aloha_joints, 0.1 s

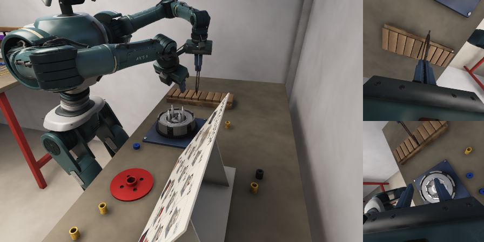R joints 102 34 -99 106 116 -53 -5, 422 11 194, -5 58 -81, 93 -28 -25, 52. L joints 112 48 -109 103 102 -92 -31, 447 251 185, -5 12 -99, -99 -13 4, 3. Torso joints 418. Base. Camera 689 -747 531, -27 81 -52, 95 30 -3
[1.963, 0.846, -1.898, 1.794, 1.786, -1.614, -0.545, 0.03, 1.776, 0.593, -1.724, 1.843, 2.025, -0.932, -0.085, 0.47, 0.418, 0.000, 0.000, 0.000]

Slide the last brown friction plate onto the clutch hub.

[1.962, 0.818, -1.868, 1.735, 1.946, -1.596, -0.334, 0.00, 1.720, 0.687, -1.676, 1.902, 2.064, -0.783, -0.039, 0.47, 0.418, 0.000, 0.000, 0.000]
